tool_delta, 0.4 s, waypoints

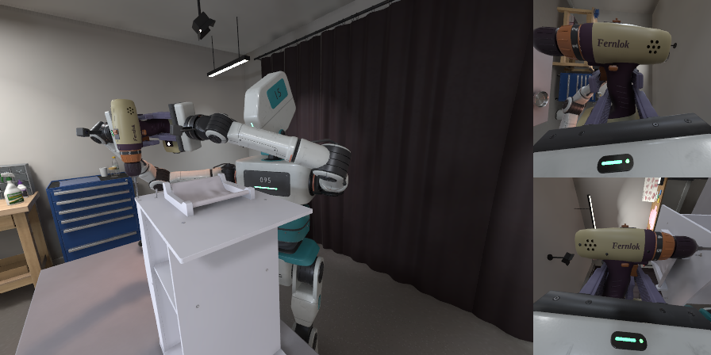R -333 -5 650, 88 -1 -48, 6 99 10, 60. L -352 -19 699, -90 -6 44, -3 -98 -21, 47. Base. Camera 703, -1 22 98, 100 3 0

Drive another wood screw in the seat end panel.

R504515501498500502490 L502494498501500496490 B500500500
